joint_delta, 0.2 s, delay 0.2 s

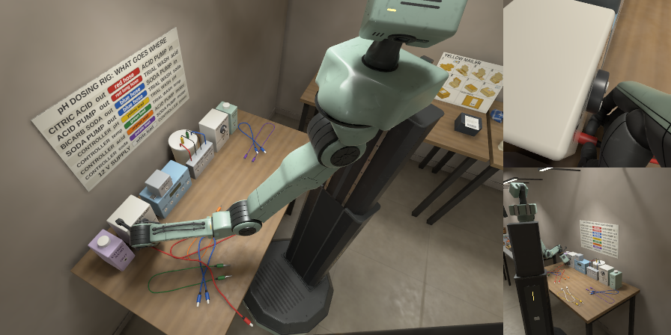R joints 27 26 65 -21 -85 141, 599 -354 902, 52 -17 -84, -82 -39 -43, 2, tips 19 41 128, 25 70 131, 8 54 76, -14 52 67. Torso joints 806. Base. Camera 520 247 1976, -38 -49 -78, -82 58 3

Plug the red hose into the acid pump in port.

R498499500501499500511t502491500i499509499m500499506r500498505 B500500501
